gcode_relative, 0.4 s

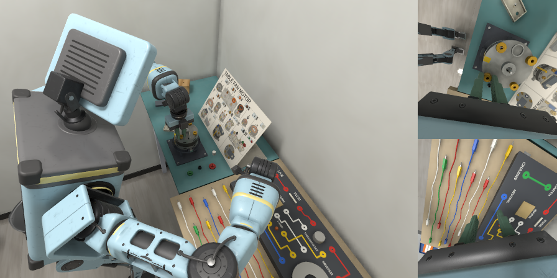R 496 -356 1013, -1 -1 -100, 86 52 -1, 42. L 432 74 996, 0 -1 -100, 100 2 0, 17. Base. Camera 158 -608 1794, 35 56 -75, 87 -50 3

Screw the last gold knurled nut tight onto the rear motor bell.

T2 G91 G1 X-0.1 Y0.2 Z-0.1 A0.3 B0.0 C-48.6 S0.0
